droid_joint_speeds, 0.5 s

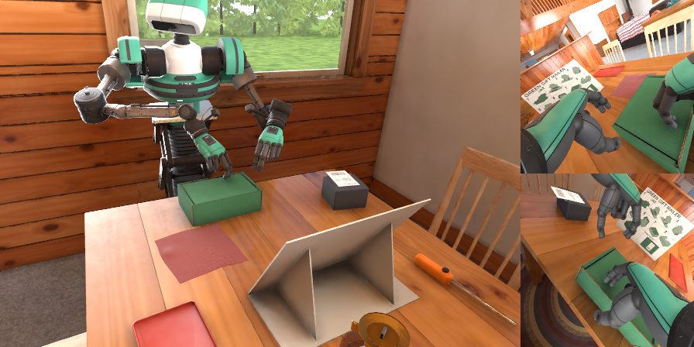R joints 75 31 -80 101 47 -59 49, 523 34 87, -4 12 -99, 89 46 2, 57, tips 15 11 124, 24 83 125, 6 83 125, -10 40 66, -21 39 60. L joints 39 23 -14 94 49 -65 -9, 625 140 141, 18 -29 -94, -85 44 -30, 58, tips 16 -10 125, 24 -83 125, 6 -83 125, -10 -40 66, -21 -39 60. Torso joints 222. Base. Camera 1580 -227 607, -84 33 -44, 35 94 4

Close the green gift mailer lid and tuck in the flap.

[0.16, 0.17, 0.18, 0.08, 0.37, -0.06, -0.38, 0.57, 0.000, 0.016, 0.000, 0.000, -0.019, 0.000, 0.000, -0.021, -0.003, 0.000, 0.000, 0.000, 0.000, 0.000, 0.000, 0.14, 0.13, 0.09, 0.17, 0.02, -0.27, 0.20, 0.58, 0.000, -0.020, -0.001, 0.000, 0.018, -0.001, 0.000, 0.018, -0.001, 0.000, -0.002, -0.001, 0.000, 0.000, 0.000, 0.000, 0.000, 0.000, 0.000]
